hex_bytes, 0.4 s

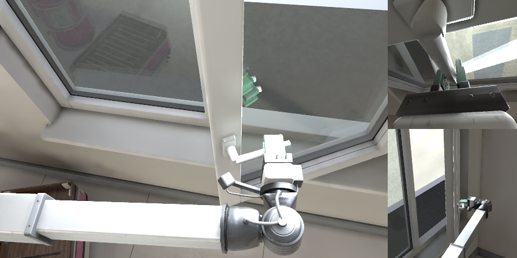R 95 651 349, 3 7 100, 2 -100 7, 17. Camera 1666, -9 85 52, 99 11 0

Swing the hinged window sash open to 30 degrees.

7FC80B7F2800800800662
